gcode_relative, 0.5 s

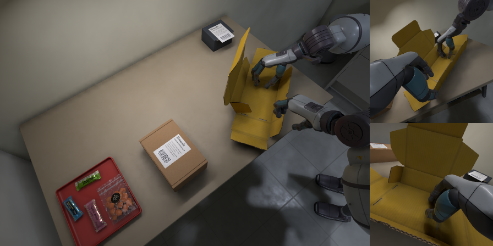R 746 -168 24, 9 35 -93, 100 -3 9, 24, tips 23 37 152, 30 83 154, 6 81 152. L 647 43 117, 7 -11 -99, -80 58 -13, 45, tips 21 -25 153, 30 -91 155, 6 -90 154. Base. Camera 867 478 776, 18 -42 -89, -95 -31 -4

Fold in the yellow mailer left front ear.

T1 G91 G1 X0.0 Y0.0 Z0.0 A0.0 B0.0 C0.0 S29.9
T2 G91 G1 X24.3 Y-2.4 Z-78.3 A1.3 B-0.9 C-2.0 S45.2
